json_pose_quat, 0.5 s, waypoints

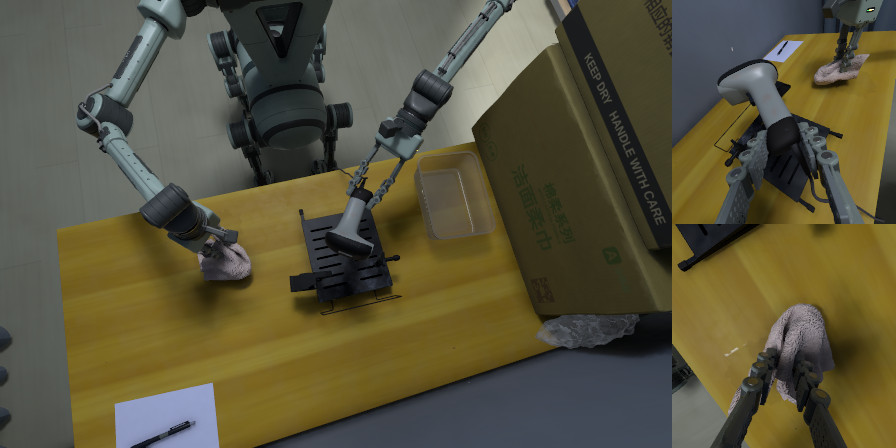R 654 -266 76, 11 13 -99, 71 -70 -1, 22. L 641 64 188, 53 -61 -58, -79 -61 -7, 39. Camera 854 -126 886, -22 16 -96, 26 96 10
{"right": {"position": [0.654, -0.266, 0.076], "rotation": [0.036, -0.919, -0.384, -0.078], "gripper": 0.022}, "left": {"position": [0.641, 0.064, 0.188], "rotation": [0.171, 0.791, -0.406, 0.424], "gripper": 0.039}}

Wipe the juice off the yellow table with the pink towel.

{"right": {"position": [0.722, -0.235, 0.161], "rotation": [0.034, -0.919, -0.384, -0.086], "gripper": 0.013}, "left": {"position": [0.642, 0.064, 0.188], "rotation": [0.172, 0.790, -0.406, 0.426], "gripper": 0.030}}
